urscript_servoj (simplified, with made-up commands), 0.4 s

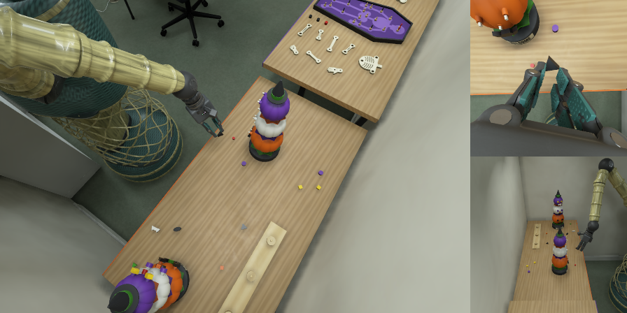R joints 149 24 18 128 -88 -34 -54, 657 -216 149, 36 -8 -93, -68 -70 -20, 21. Torso joints 503. Base. Camera 809 -649 947, -7 38 -92, 99 15 -1
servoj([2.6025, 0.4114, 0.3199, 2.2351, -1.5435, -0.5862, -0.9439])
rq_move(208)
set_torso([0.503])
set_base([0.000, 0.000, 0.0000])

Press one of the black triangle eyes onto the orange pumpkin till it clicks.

servoj([2.5784, 0.2680, 0.3630, 2.2842, -2.0164, -0.7236, -0.3838])
rq_move(227)
set_base([0.000, 0.000, 0.0001])
